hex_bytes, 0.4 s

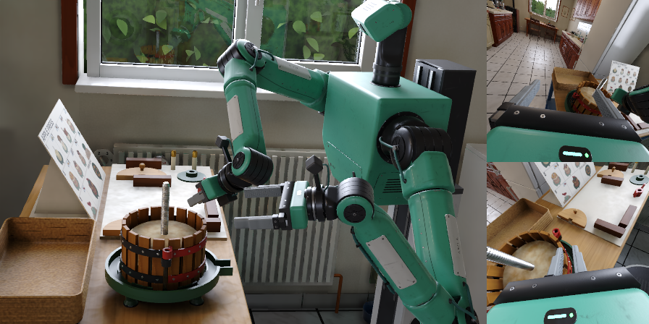R -69 605 1478, -60 63 50, 65 0 76, 19. L 40 489 1175, -96 20 17, 15 -13 98, 110. Base. Camera 801, 2 32 95, 100 -7 0

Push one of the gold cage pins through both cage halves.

A5BB1CA3A7E580181ACD5802805803800800800000800800800
